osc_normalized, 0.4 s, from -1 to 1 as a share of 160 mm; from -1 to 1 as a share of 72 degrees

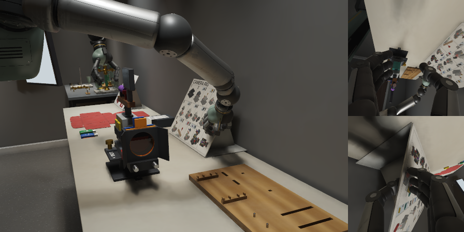R 726 -78 91, 28 68 -67, -82 53 21, 12, tips 0 -15 145, 23 13 147, 0 15 146, -23 13 147. L 457 350 280, 0 -48 -88, 100 1 0, 56, tips 0 38 145, 23 -36 147, 0 -36 146, -23 -36 146. Base. Camera -4 -1038 406, 48 85 -21, 86 -50 -5

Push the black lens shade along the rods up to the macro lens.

[-0.003, -0.001, 0.006, 0.000, 0.000, 0.000, 0.93, 0.000, -0.011, 0.001, 0.000, -0.021, -0.001, 0.000, -0.031, 0.000, 0.000, -0.010, -0.003, 0.000, 0.000, 0.000, 0.000, 0.000, 0.000, 0.11, 0.000, 0.000, 0.000, 0.000, 0.000, 0.000, 0.000, 0.000, 0.000, 0.000, 0.000, 0.000, 0.000, 0.000, 0.000]
